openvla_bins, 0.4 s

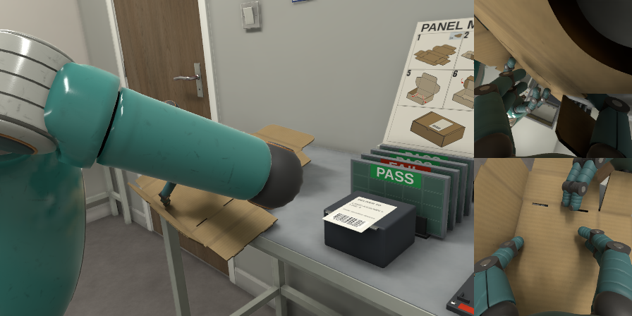R -141 75 1001, -14 50 86, 63 -62 47, 92, tips 0 -56 145, 12 47 147, -12 60 146. L -129 41 1092, 35 79 -51, 77 7 64, 79, tips 0 47 145, 12 -49 146, -12 -49 147. Base. Camera 1192, -9 -95 -31

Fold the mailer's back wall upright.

130 131 130 97 118 164 169 128 119 128 128 135 128 128 132 128 135 128 121 131 134 119 165 128 130 128 128 128 128 128 128 128 128 128 128
